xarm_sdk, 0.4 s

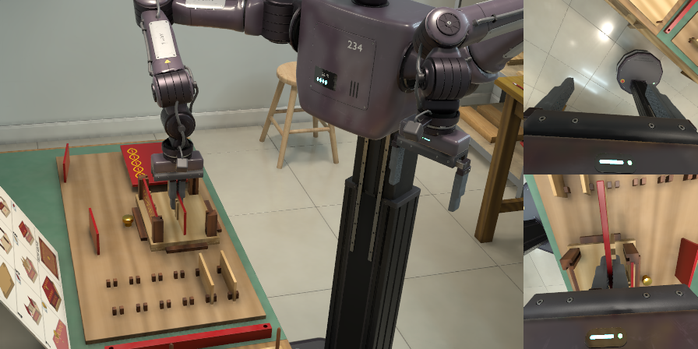R 392 -231 142, 1 0 -100, 86 -51 0, 5. L 361 364 425, 0 0 -100, 0 -100 0, 110. Base. Camera 1466 938 1103, -67 -57 -48, -67 74 6
right.set_servo_cartesian([391.5, -231.0, 142.0, 179.8, -0.3, 59.1])
right.set_gripper_position(39)
left.set_servo_cartesian([360.9, 363.6, 424.7, 179.9, 0.2, -0.1])
left.set_gripper_position(850)
base.move(0.0, 0.0, 0.0)

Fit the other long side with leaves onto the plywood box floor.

right.set_servo_cartesian([286.1, -276.6, 140.0, 180.1, 0.0, 59.0])
right.set_gripper_position(1)
left.set_servo_cartesian([360.3, 362.8, 425.1, 179.9, 0.2, -0.1])
